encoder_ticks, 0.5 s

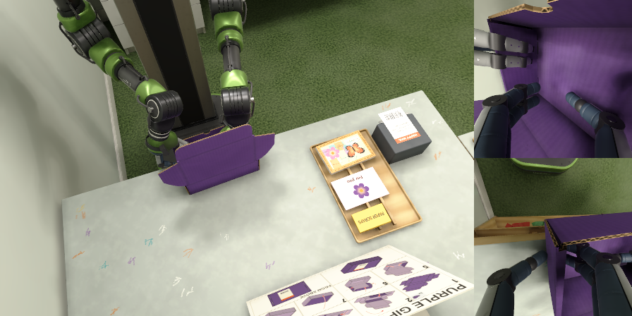R joints -28 -1 92 -30 -92 -65, 458 -65 27, 18 22 -96, -12 97 21, 23, tips 0 -17 142, 12 24 146, -12 21 146. L joints -12 1 88 1 -80 -69, 498 40 36, 21 -67 -71, -2 72 -69, 39, tips 0 28 145, 12 -27 146, -12 -27 147. Torso joints 701. Base. Camera 1008 31 974, -47 7 -88, 29 95 -8
1733,2036,3094,1707,1001,1312,23,0,-17,142,12,24,146,-12,21,146,1907,2055,3051,2059,1137,1266,39,0,28,145,12,-27,146,-12,-27,147,701,0,0,2048

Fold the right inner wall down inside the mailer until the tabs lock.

1842,2009,3123,1870,1090,1202,5,0,-10,141,12,10,143,-12,4,141,1908,2055,3035,2056,1147,1264,69,0,58,146,12,-27,146,-12,-28,146,700,0,0,2048
